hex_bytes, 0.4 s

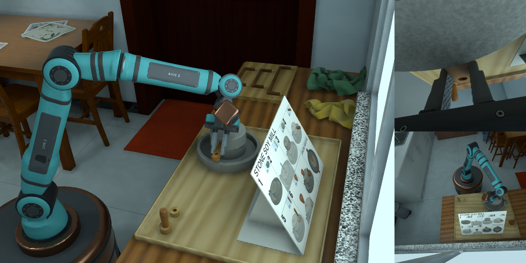R 12 874 1178, -21 78 -58, 94 0 -35, 23. Camera 1759, -4 56 83, 100 7 0

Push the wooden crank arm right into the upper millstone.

8608037B5800800800FFF
